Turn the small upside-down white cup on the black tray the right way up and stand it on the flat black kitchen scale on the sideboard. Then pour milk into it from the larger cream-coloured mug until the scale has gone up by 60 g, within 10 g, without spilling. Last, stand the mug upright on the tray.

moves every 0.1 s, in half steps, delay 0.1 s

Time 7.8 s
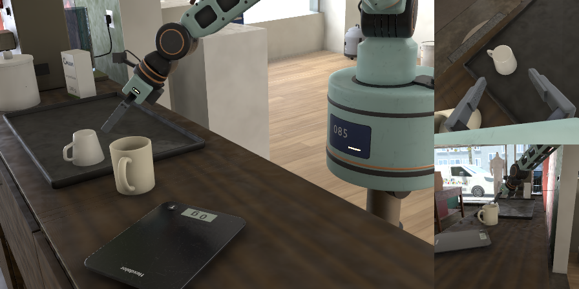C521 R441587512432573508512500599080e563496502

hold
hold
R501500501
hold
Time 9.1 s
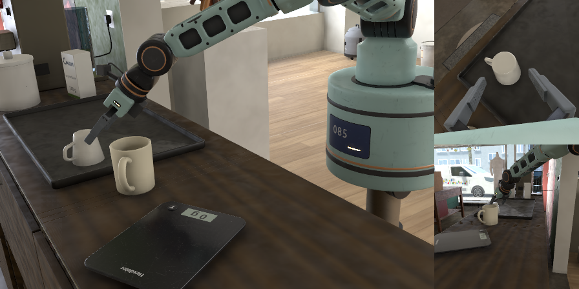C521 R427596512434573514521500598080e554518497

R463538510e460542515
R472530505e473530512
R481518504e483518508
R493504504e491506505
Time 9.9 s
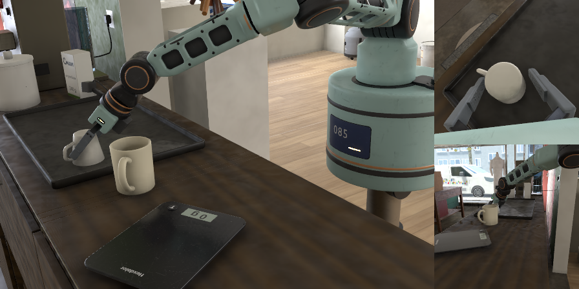C521 R420603514433573514521500598080e548524500

hold
R501498501500500500460
R500498500500500500490
R500492500500500500490
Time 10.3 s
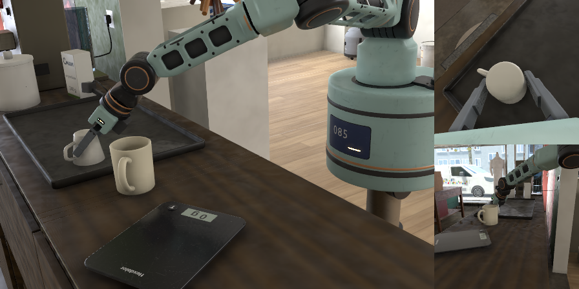C521 R420603514434573514521500598062e548524500

R500474500500500500490
R501454501
R501438501
R501440501
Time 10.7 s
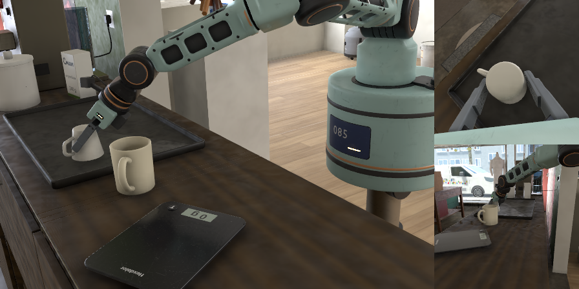C521 R420599514434573514521500598062e549523500

R503458500
hold
hold
hold
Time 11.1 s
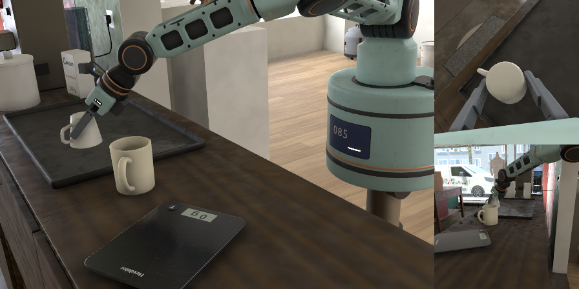C521 R420592514434573514521500598062e550518500

hold
hold
hold
hold
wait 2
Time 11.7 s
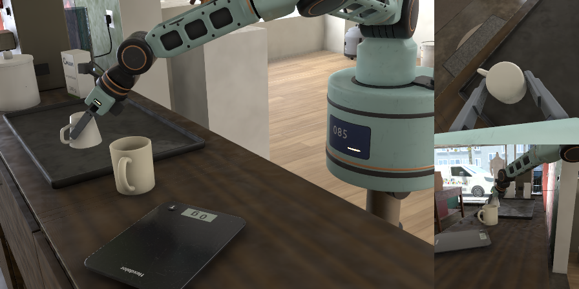C521 R420593514434573514521500598062e550518500

R500496503
R500498500
hold
hold
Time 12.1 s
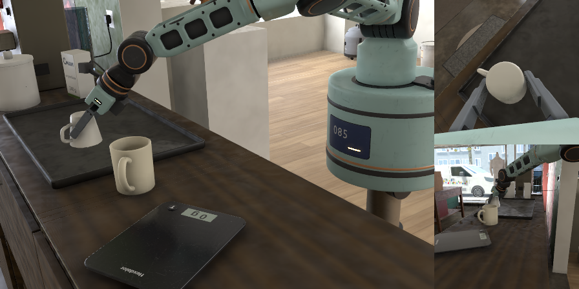C521 R420592514434573514521500598062e550518500

R514502503485502492500
R527508508467506482500
R543512517449510468500
R556514519435512456500e452404596
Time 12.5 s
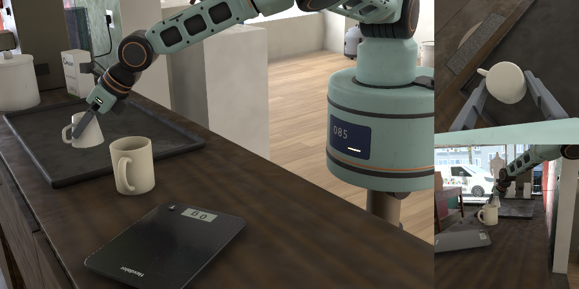C521 R423593515438578508523509597062e547510506

R564514517427514448500e444416607
R569512515425516439500
R572510516426518432500
R574510518429520426500
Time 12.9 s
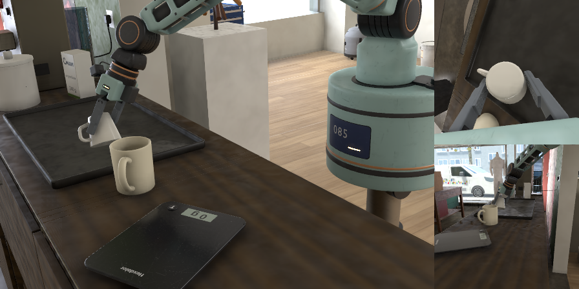C521 R432596517458589482535534587062e541500519

R576510520434520420500
R576508520441518416500e424538595
R576508523447516410500e424558589
R576508523453514408500e426574585
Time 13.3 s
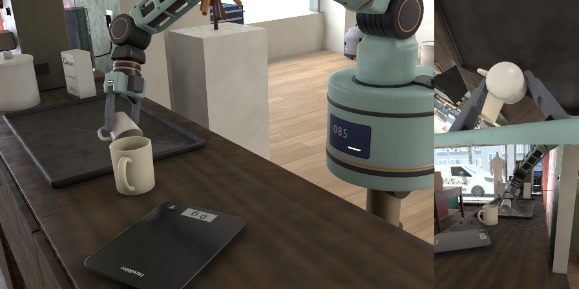C521 R444598520492586450561544566062e530500536

R570508523460510412500
R561510522466508419500
R549514517476504435500
R535518514483502453500
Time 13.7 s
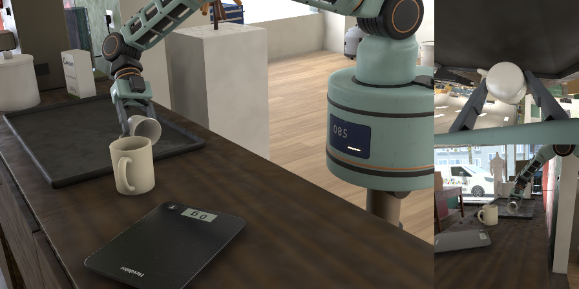C521 R455600523526567430582523552062e519511549

R521520508491500473500
R513520505496500487510
R507514502499500496509
hold
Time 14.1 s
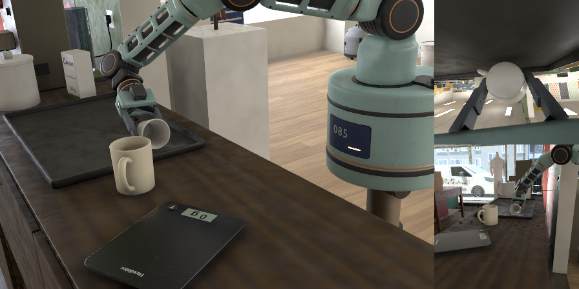C521 R460603524538555425586509550062e515520554

hold
R500500503
hold
R499500501501500501500
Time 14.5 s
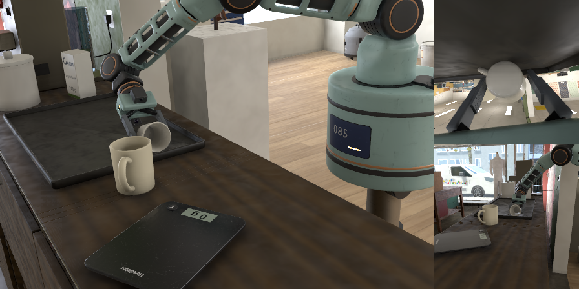C521 R460604524538554425586509550071e515521554

R500500500514502509500
R501502501530502518500
R500502503548504529500e550430418
R498504504562506538500
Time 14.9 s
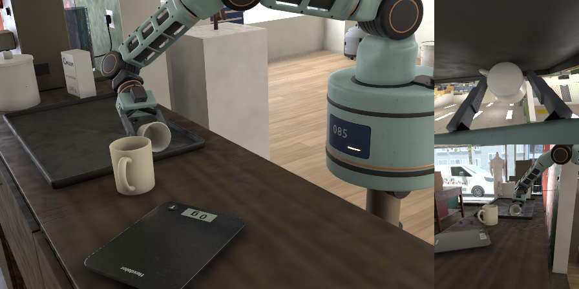C521 R459604525534563431586509550071e518515549

R494504508572508545500
R494502511577508548500
R494500514580508548500
R492498512583508549500e615480356
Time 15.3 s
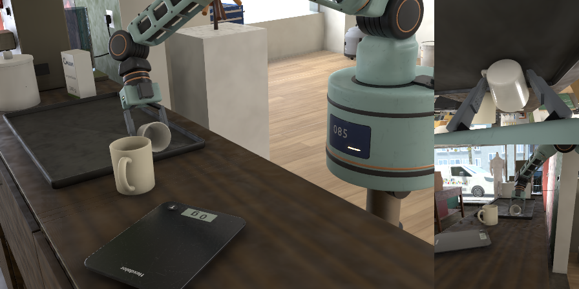C521 R459606526517588456586509550071e528505534

R491498514582508550500e619510352
R492498512582508550500
R492498512579506550500
R493496510577506548500
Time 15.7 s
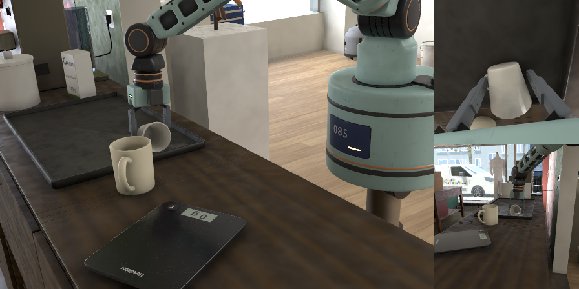C521 R458606528491600500586508550071e546504511

R493494507569506542500
R494494505557504535500
R497494503536504524500
hold
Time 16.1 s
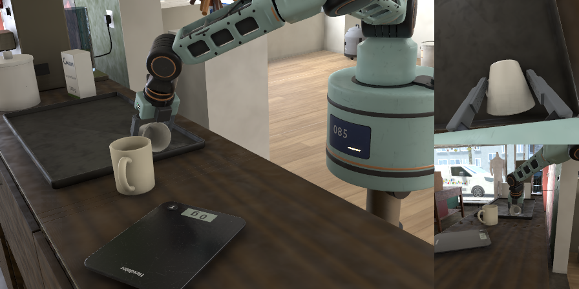C521 R456606529469587539586508550071e562520491

R500498503
R500500500
R500502497
hold
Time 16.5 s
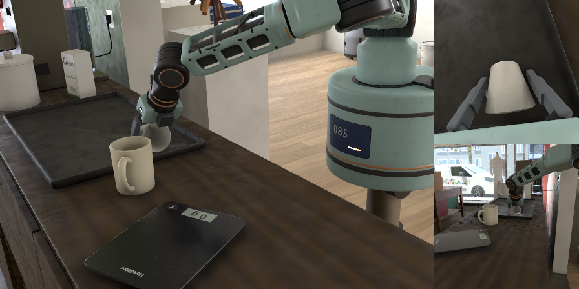C521 R456605530465582546586509550071e566526488

R501500499500500500460
R500500500500500500460
R501500501500500500460
R501498504
